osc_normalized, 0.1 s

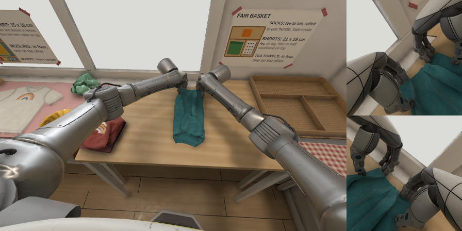R 818 -45 867, -1 9 -100, 96 28 1, 43, tips 14 21 134, 25 81 135, 6 80 135, -11 81 131. L 830 63 867, -1 -9 -100, -95 32 -1, 43, tips 14 -21 135, 25 -80 136, 7 -81 136, -11 -81 132. Base. Head 9 52. Camera 133 11 1494, 61 9 -79, 15 -99 0

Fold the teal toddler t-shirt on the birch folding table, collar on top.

[0.002, 0.003, -0.014, 0.000, 0.000, 0.000, 0.17, 0.000, 0.000, 0.000, 0.000, 0.000, 0.000, 0.000, 0.000, 0.000, 0.000, 0.000, 0.000, 0.004, -0.001, -0.019, 0.000, 0.000, 0.000, 0.16, 0.000, 0.000, 0.000, 0.000, 0.000, 0.000, 0.000, 0.000, 0.000, 0.000, 0.000, 0.000, 0.000, 0.000, 0.000, 0.000, 0.000]
